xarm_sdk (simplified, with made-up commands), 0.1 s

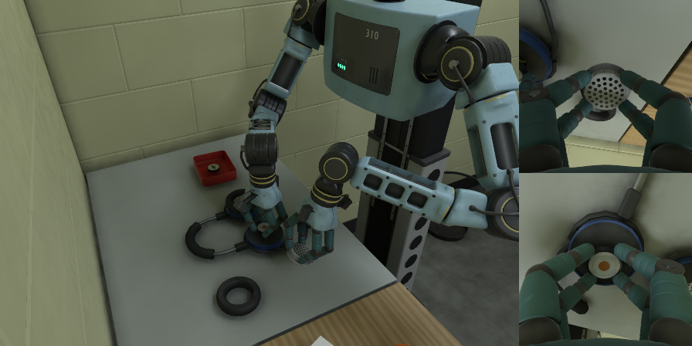R 391 13 54, 0 0 -100, 33 -94 0, 20, tips 19 -19 130, 19 17 131, -19 16 131, -19 -19 130. L 379 155 86, 29 -8 -95, -4 99 -10, 28, tips 19 22 130, 19 -22 130, -19 -22 130, -19 23 130. Base. Camera 760 641 705, -41 -72 -56, -86 52 -3
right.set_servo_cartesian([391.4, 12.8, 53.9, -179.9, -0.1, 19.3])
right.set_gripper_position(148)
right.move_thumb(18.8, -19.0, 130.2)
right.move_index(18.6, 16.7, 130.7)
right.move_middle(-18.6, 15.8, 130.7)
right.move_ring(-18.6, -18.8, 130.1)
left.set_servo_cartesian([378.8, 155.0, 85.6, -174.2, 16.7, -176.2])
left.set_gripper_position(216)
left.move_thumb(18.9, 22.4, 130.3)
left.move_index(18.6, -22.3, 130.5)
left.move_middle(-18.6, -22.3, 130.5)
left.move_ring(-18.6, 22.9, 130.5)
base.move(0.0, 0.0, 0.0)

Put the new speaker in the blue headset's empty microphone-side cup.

right.set_servo_cartesian([390.7, 12.2, 50.3, -180.0, -0.1, 19.3])
right.set_gripper_position(34)
right.move_thumb(18.9, -15.5, 129.6)
right.move_index(18.6, 11.4, 128.8)
right.move_middle(-18.6, 6.9, 127.7)
right.move_ring(-19.6, -11.7, 128.0)
left.set_servo_cartesian([378.8, 154.9, 85.6, -174.2, 16.7, -176.2])
left.set_gripper_position(103)
left.move_thumb(18.0, 8.0, 126.1)
left.move_index(24.6, 2.7, 119.5)
left.move_middle(-12.6, 2.7, 120.5)
left.move_ring(-12.6, -3.1, 119.5)
base.move(-0.2, 0.0, 0.0)
